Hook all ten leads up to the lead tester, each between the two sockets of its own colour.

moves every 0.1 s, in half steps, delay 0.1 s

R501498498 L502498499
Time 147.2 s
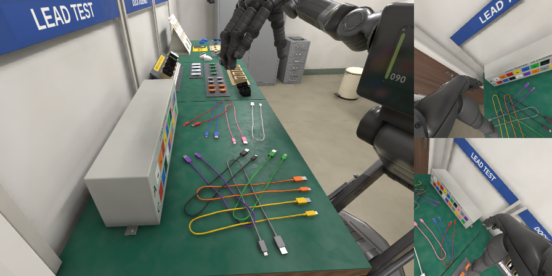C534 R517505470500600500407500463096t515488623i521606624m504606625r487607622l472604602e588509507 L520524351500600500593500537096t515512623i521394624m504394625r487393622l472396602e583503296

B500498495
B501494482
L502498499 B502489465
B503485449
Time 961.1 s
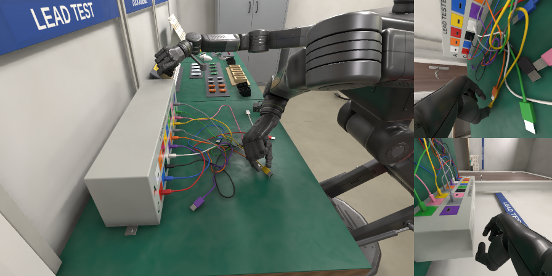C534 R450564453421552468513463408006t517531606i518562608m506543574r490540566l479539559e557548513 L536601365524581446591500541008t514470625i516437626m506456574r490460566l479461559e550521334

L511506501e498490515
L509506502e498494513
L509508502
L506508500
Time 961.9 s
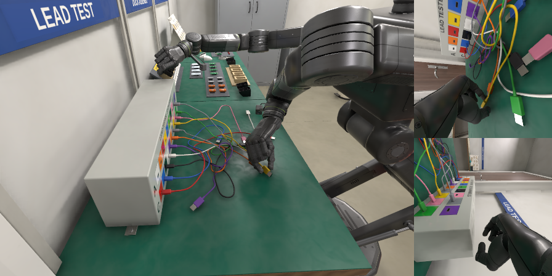C534 R450564453421552468513462408006t517531606i518562608m506543574r490540566l479539559e557548513 L539604366524581446591500541008t515469624i515437626m506456574r490460566l479461559e549519338

Li500501500
hold
Lt501500500
Li500501499
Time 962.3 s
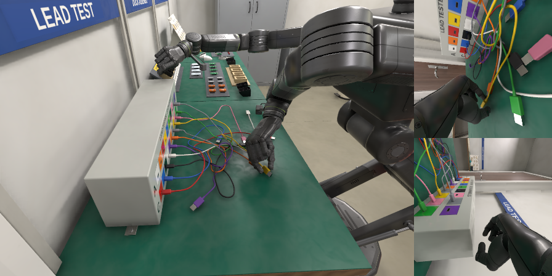C534 R450564453421552468513462408006t517531606i518562608m506543574r490540566l479539559e557548513 L539604366524581446591501541008t514469624i515437626m506456574r490460566l479461559e549520338

hold
hold
Li500501500
hold
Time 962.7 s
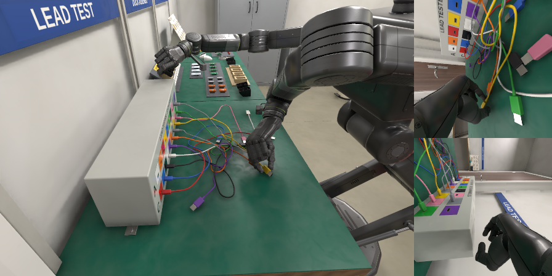C534 R450564453421552468513462408006t517531606i518562608m506543574r490540566l479539559e557548513 L539604366524580446591500541007t514469624i515437625m506456574r490460566l479461559e549520338

L501496498
L501488498t502501500
L499478496
L496472495t500501500i500499500
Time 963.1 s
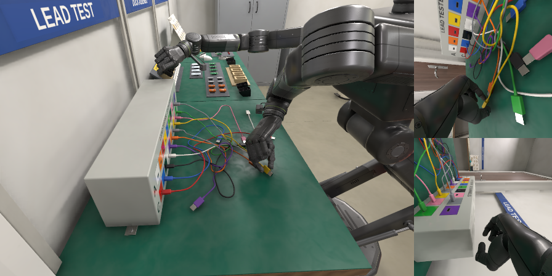C534 R450564453421552468513462408006t517531606i518562608m506543574r490540566l479539559e557548513 L539603366524581446591500541007t516469624i515438625m506456574r490460566l479461559e549519337

L492474494t499500500
L487480491
L485490492
L487498491
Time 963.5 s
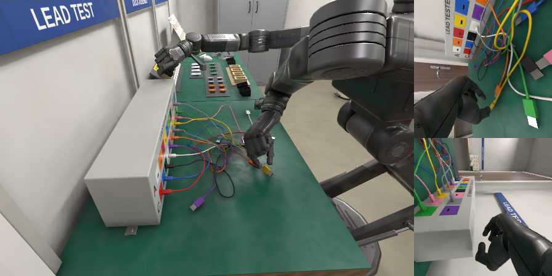C534 R450564453421552468513462408006t517531606i518562608m506543574r490540566l479539559e557548513 L537599365524581446591500541008t515470624i516438625m506456574r490460566l479461559e550516335

L492500494
L499500496
hold
hold
hold
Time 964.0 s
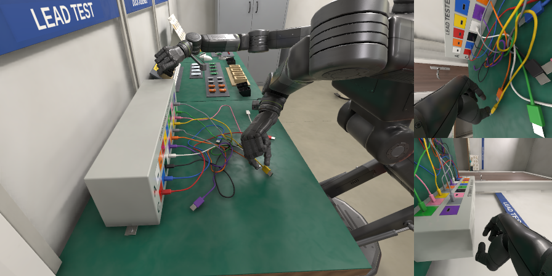C534 R450564453421552468513462408006t517531606i518562608m506543574r490540566l479539559e557548513 L535599364524581446591500541008t515470624i516438625m506456574r490460566l479461559e550516335

hold
L504500499500496500500
L504504501502492499500
L504506501
L504506499503498497500
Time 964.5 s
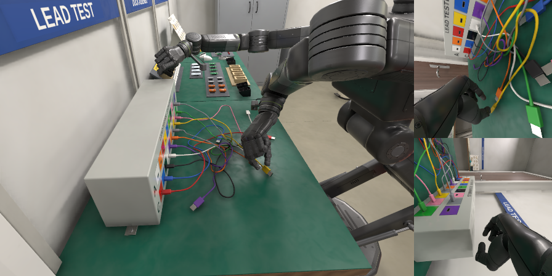C534 R450564453421552468513462408006t517531606i518562608m506543574r490540566l479539559e557548514 L535600365526581447590500544008t515470624i516438625m506456574r490460566l479461559e550517335

L506504500502500493500
L508504500504500493500
L509504502504500493500
L509504502506500492500
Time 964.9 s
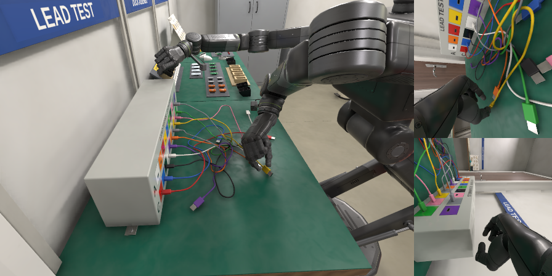C534 R450564453421552468513462408006t517531606i518562608m506543574r490540566l479539559e557548514 L536601365529581449590495544008t515470624i516438625m506456574r490460566l479461559e550518334

L509506502505500490500
L509506502505500490500
L506508500503500491500
L506508500504500493500
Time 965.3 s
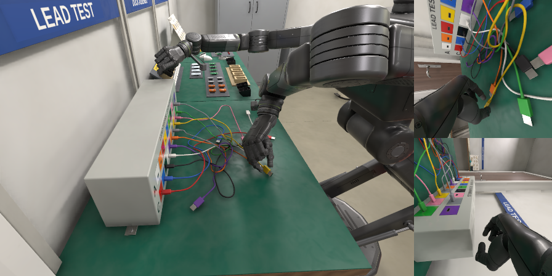C534 R450564453421552468513462408006t517531606i518562608m506543574r490540566l479539559e557548514 L538602366535580451589488544008t515470624i516438625m506456574r490460566l479461559e550519333

L506506500504500493500e501500496
L504504499
L502500499501500498500
hold
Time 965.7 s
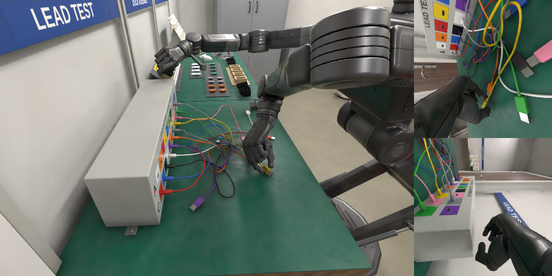C534 R450564453421552468513462408006t517531606i518562608m506543574r490540566l479539559e557548514 L539604366538580453589483543008t515470624i515438625m506456574r490460566l479461559e550519332

hold
Li500500501
hold
hold
L503502497i500499500
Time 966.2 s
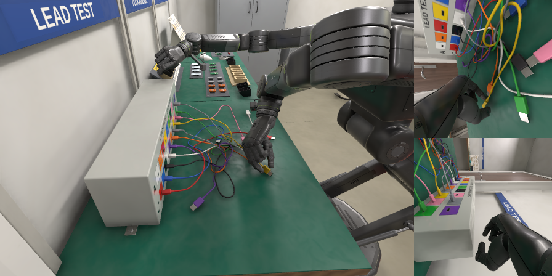C534 R450564453421552468513462408006t517531606i518562608m506543574r490540566l479539559e557548514 L539603366538579453589483543008t515470624i515438626m506456574r490460566l479461559e550519332

hold
hold
L504494499499500502500
L504486499498500507500
L501480498495500512500
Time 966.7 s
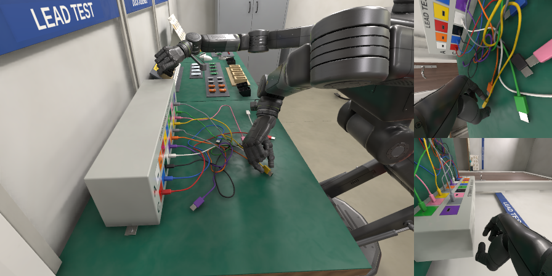C534 R450564453421552468513462408006t517531606i518562608m506543574r490540566l479539559e557548513 L539603366538580452589484543008t515470624i515437626m506456574r490460566l479461559e550519332

L496478495493500512500
L492484494493500512500
L488490493493500512500
L489498493495500510500
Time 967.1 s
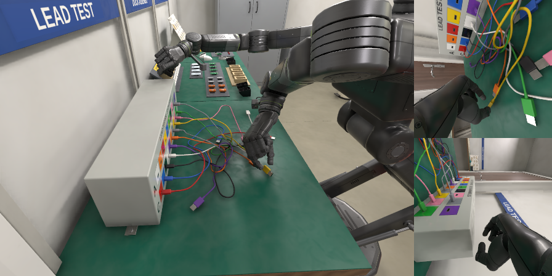C534 R450564453421552468513462408006t517531606i518562608m506543574r490540566l479539559e557548514 L537600365531580449590493544008t515470624i515437626m506456574r490460566l479461559e550517333

L492502494496500507500
L499506496
L501508498
L504506499503500497500
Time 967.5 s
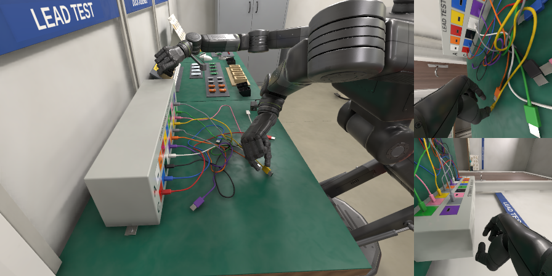C534 R450564453421552468513462408006t517531606i518562608m506543574r490540566l479539559e557548514 L536601365527580447590498544008t515470624i515437626m506456574r490460566l479461559e550517335

L506506500505500494500
L509506502506500492500
L509506502505500490500
L508506500505500490500t502499500
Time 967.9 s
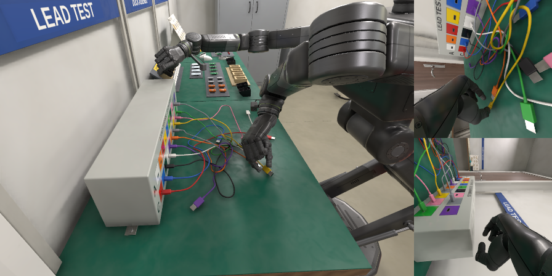C534 R450564453421552468513462408006t517531606i518562608m506543574r490540566l479539559e557548513 L537602365531581449590493544008t514470624i515437626m506456574r490460566l479461559e550518334

L506508500503500491500
L506508498504500493500
L504506499504500493500
L504502499
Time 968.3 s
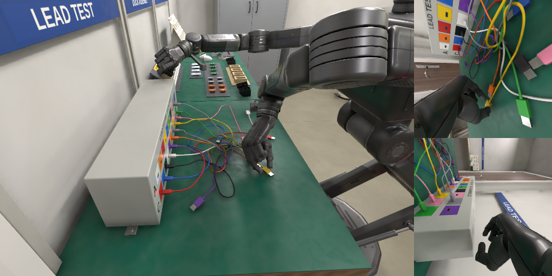C534 R450564453421552468513462408006t517531606i518562608m506543574r490540566l479539559e557548513 L538603366536580452589486543008t515469624i515437626m506456574r490460566l479461559e550519333

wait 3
Li500501500
hold
hold
L501502498505500494500t500496500i501506500
L501502498507500489500
